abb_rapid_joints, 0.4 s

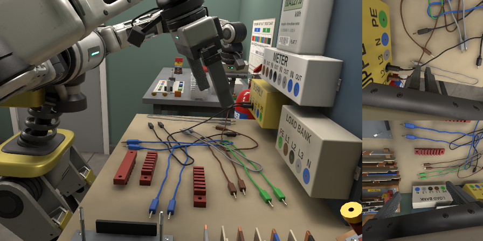R joints 114 77 -80 124 98 -95 39, 386 -294 232, 42 7 -91, -18 98 0, 110. L joints 112 23 -112 80 107 -87 135, 509 136 117, 2 12 -99, -99 13 0, 11. Torso joints 355. Base. Camera 306 -764 334, 5 95 -32, 100 -4 4
T_ROB_R: MoveAbsJ [113.9,76.5,-80.0,124.0,98.0,-94.7,38.9], vmax, fine, tool0;
T_ROB_R: g_MoveTo 110.0;
T_ROB_L: MoveAbsJ [112.4,23.3,-112.0,80.5,107.3,-86.6,134.8], vmax, fine, tool0;
T_ROB_L: g_MoveTo 11.2;
Set_torso [354.7];
Set_base [0.0,0.0,0.0];

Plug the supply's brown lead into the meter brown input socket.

T_ROB_R: MoveAbsJ [113.8,76.6,-80.1,124.1,97.9,-94.5,38.9], vmax, fine, tool0;
T_ROB_L: MoveAbsJ [110.9,26.7,-112.9,81.4,111.7,-77.8,158.8], vmax, fine, tool0;
T_ROB_L: g_MoveTo 8.2;
Set_torso [356.0];
Set_base [0.1,0.0,0.0];
